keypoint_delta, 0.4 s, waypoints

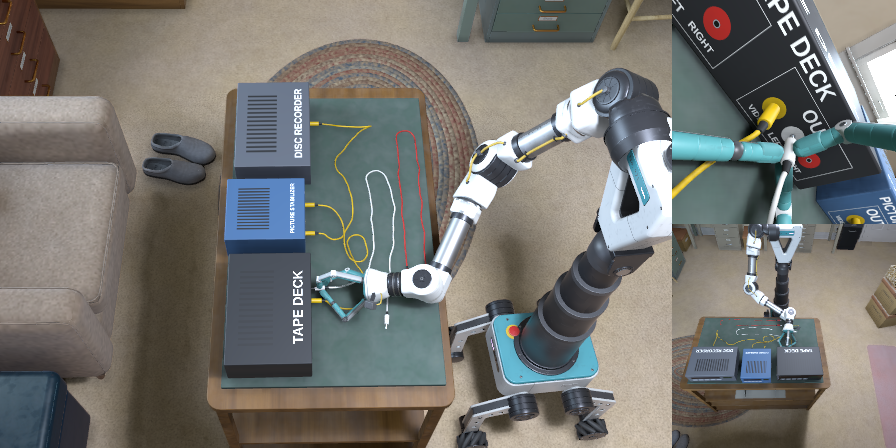R -22 1746 825, -94 32 8, -9 -48 87, 8, tips 0 -7 165, 13 8 166, -7 4 167. Base. Camera 1785, 2 86 50, 100 -2 0

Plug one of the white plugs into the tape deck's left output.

R500504508500496485497503471t500503498i493495498m507496496 B500500500
